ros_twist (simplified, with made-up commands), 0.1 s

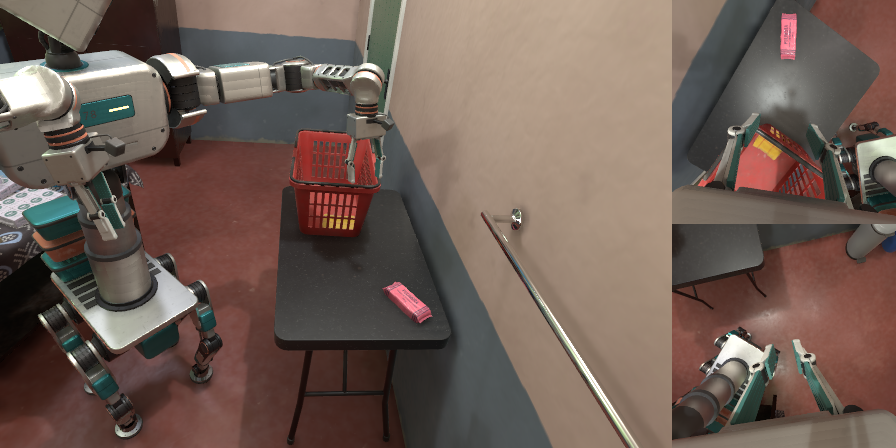R 425 -120 369, 18 10 -98, 69 -72 6, 30. L 572 550 306, 17 -5 -98, -40 -92 -2, 80. Camera 1175 -363 896, -49 65 -58, 75 65 9

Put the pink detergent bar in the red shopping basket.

right_twist: {linear: {x: 0.000, y: 0.000, z: 0.000}, angular: {x: 0.00, y: 0.00, z: 0.00}}
right_gripper: {position: 0.030}
left_twist: {linear: {x: 0.206, y: -0.097, z: -0.049}, angular: {x: 0.08, y: 0.06, z: 0.17}}
left_gripper: {position: 0.080}
